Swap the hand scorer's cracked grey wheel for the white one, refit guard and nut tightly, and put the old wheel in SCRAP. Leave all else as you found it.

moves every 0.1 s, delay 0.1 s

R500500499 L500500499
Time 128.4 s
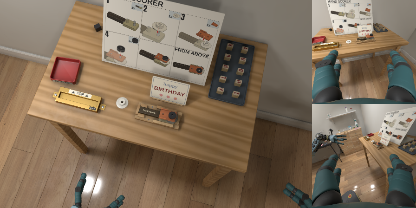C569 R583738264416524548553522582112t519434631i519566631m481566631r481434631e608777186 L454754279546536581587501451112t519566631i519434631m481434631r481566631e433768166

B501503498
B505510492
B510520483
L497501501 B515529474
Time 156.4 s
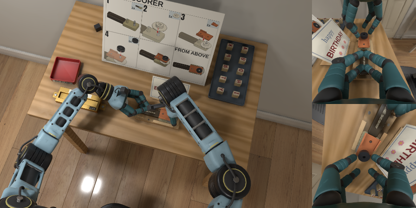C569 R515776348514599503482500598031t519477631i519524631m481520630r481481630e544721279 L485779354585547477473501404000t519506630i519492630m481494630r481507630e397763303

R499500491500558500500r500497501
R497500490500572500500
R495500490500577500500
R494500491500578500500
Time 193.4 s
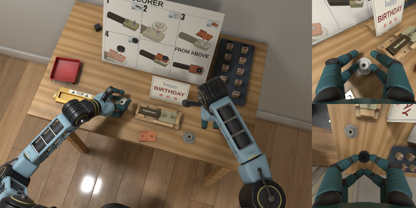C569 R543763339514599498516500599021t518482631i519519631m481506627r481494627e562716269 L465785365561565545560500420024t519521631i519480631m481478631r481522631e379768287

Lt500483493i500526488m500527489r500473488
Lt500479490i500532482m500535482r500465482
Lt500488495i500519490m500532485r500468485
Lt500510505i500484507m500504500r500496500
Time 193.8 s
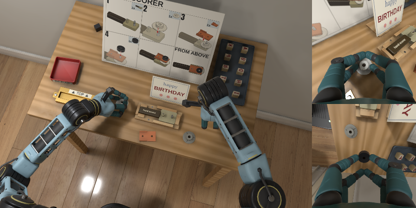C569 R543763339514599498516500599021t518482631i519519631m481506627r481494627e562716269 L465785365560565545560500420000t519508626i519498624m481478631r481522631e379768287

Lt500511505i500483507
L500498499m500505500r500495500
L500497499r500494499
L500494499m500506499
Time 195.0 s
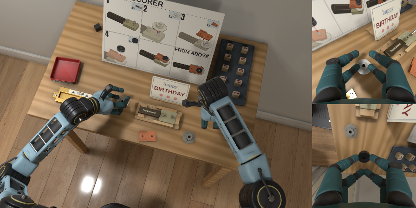C569 R543763339514599498516500599021t518482631i519519631m481506627r481494627e562716269 L465780365561565546560500420020t519518631i519481631m481482631r481518631e379767288

L500499499
hold
Lt500506500i500494500m500493500r500507500
Lt500509500i500491500m500490500r500510500
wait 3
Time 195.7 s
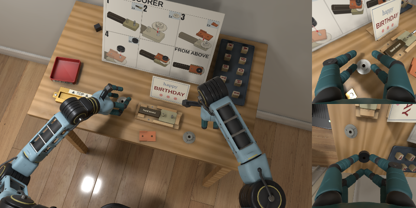C569 R543763339514599498516500599021t518482631i519519631m481506627r481494627e562716268 L465780365561565546560500420036t519526631i519474631m481474631r481526631e379767288

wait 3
L501503500
L501506500
L502510501
L501511500
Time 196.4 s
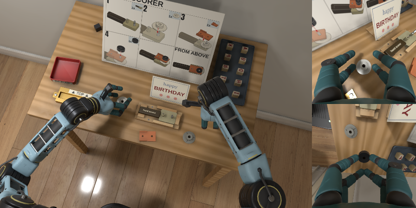C569 R543763339514599498516500599021t518482631i519519631m481506627r481494627e562716268 L465781365561565546560500420038t519527631i519473631m481472631r481528631e380767288

L501511500
L500510499
hold
hold
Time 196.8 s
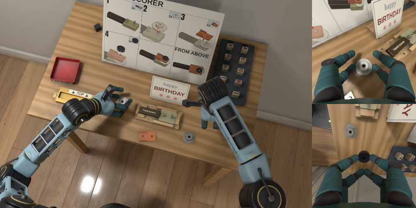C569 R543763339514599498516500599021t518482631i519519631m481506627r481494627e562716268 L465785365561565546560500420038t519527631i519473631m481472631r481528631e380768287

L500501499
L500500499
Lt500495500i500505500m500510500r500490500
hold
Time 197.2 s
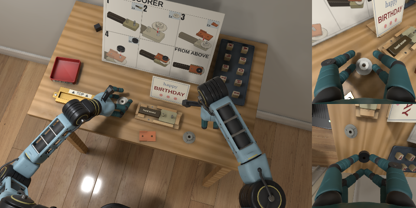C569 R543763339514599498516500599021t518482631i519519631m481506627r481494627e562716268 L465785365561565546560500420037t519526631i519473631m481474631r481526631e380768287

Lt500495500i500505500m500504500r500496500
Lt500495500i500505500m500504500r500496500
Lt500495500i500505500m500499500r500501500
Lt500499500i500501500m500502500r500498500
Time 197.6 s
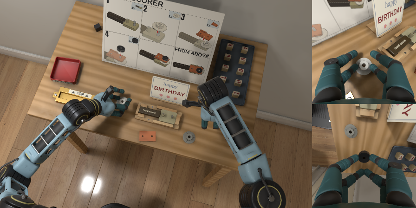C569 R543763339514599498516500599021t518482631i519519631m481506627r481494627e562716269 L465785365561565546560500420023t519519631i519480631m481478631r481522631e380768287

Lt500494497i500510496m500513496r500488496
Lt500487494i500521491m500524490r500476490
Lt500482492i500528486m500532484r500468484
Lm500533483r500467483
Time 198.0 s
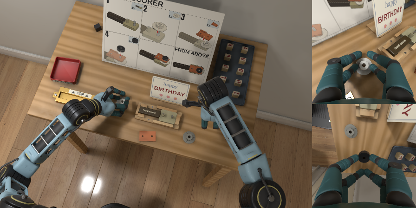C569 R543763339514599498516500599021t518482631i519519631m481506627r481494627e562716269 L465785365561565546560500420001t519510627i519493626m481479631r481522631e380768287

Lt500495498i500509496m500530486r500470486
Lt500501500i500500501m500522491r500478491
L500499499t500507503i500491504m500512496r500487496
L500498499t500510505i500485506m500504500r500496500
L500496499m500505500r500495500
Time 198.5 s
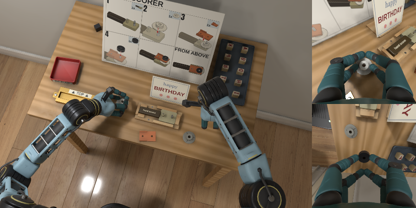C569 R543763339514599498516500599021t518482631i519519631m481506627r481494627e562716269 L465785365561565546560500420007t519514629i519490628m481479631r481522631e380768287

L500494499m500506500r500494500
L500491499m500507499r500493499
L500488499i500499501
L500487499m500508498r500492498
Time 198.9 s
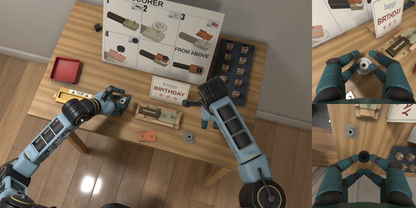C569 R543763339514599498516500599021t518482631i519519631m481506627r481494627e562716269 L465783365561565546560500420020t519518631i519482631m481479632r481521632e380767287

L500488499r500491498
L500491499t500499500m500509498
Lm500510497r500490497
Lm500511497
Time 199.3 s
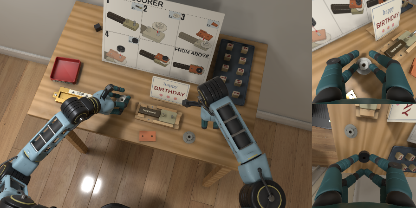C569 R543763339514599498516500599021t518482631i519519631m481506627r481494627e562716268 L465780365561565546560500420020t519518631i519482631m481479632r481521632e379767288

Lm500511496r500489496
Lm500512496r500488496
Lm500513496
L501498499m500513496r500487496
L506495497500502500500m500514495r500486495
L513491495500506500500
L527483490500513500500m500515494r500485494e515498516
